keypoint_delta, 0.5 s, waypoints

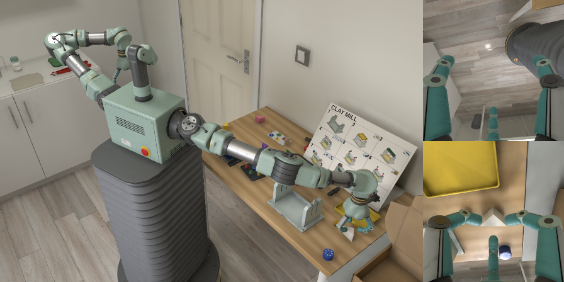R 479 1140 940, 0 100 0, -6 0 -100, 43, tips 0 -30 133, 26 15 132, -26 15 132. L -434 882 1654, 0 100 0, 82 0 -57, 142, tips 0 82 147, 71 -41 147, -71 -41 147. Base. Camera 1187, -2 60 80, 100 4 0

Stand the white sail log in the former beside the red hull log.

R500514500499500487501500514t500507500i494497500m506497500 L500500500500500500500500500 B500500500
